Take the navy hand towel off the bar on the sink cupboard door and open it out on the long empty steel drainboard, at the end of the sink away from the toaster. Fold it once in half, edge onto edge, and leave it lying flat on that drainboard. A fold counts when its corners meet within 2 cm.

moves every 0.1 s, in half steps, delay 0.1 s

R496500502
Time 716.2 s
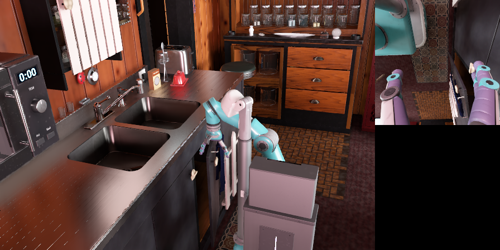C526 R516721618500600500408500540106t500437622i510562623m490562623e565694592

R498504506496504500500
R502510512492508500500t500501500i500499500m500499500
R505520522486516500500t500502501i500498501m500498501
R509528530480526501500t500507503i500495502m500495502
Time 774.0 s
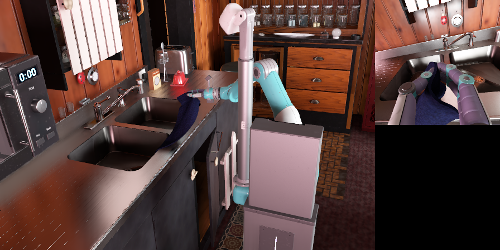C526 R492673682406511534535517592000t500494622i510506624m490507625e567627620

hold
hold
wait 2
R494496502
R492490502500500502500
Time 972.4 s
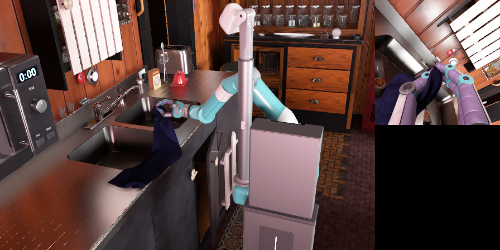C526 R457671647408497540525417550000t500495622i510504623m490506624e546629602

hold
hold
hold
hold
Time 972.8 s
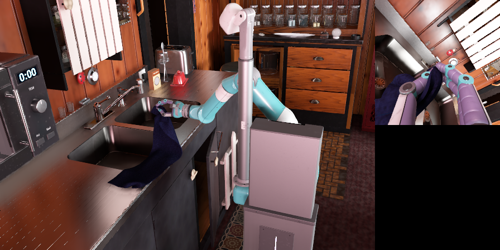C526 R457671647408497540525417550000t500495622i510504623m490506624e546629602

hold
hold
hold
hold
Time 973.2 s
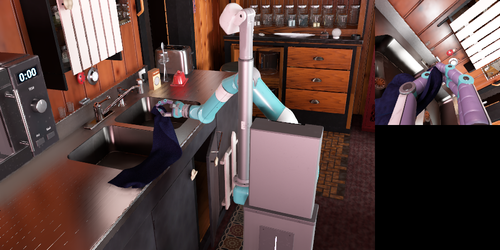C526 R457671647408497540525417550000t500495622i510504623m490506624e546629602

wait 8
R492508496498496498500
R488516490496492496500
R485528480492484494500
R481536469490478492500
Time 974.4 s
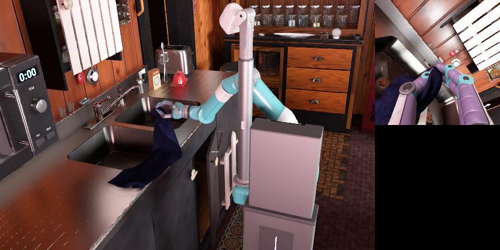C526 R455674644406500535520418554000t500495622i510504623m490506624e546630603

R477542463488474490500
R475544459488470488500
R475546459486470488500
R475548459486470486500
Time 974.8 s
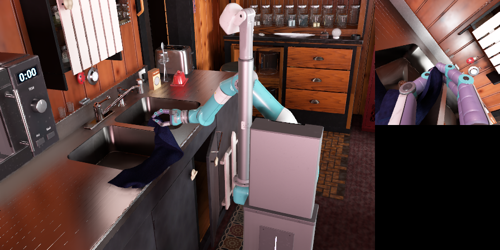C526 R451683635402510515502422563000t500495622i510504623m490506624e543633605

R475550461486472484500
R473550461486472484500
R473550461486472484500
R473550461486472482500
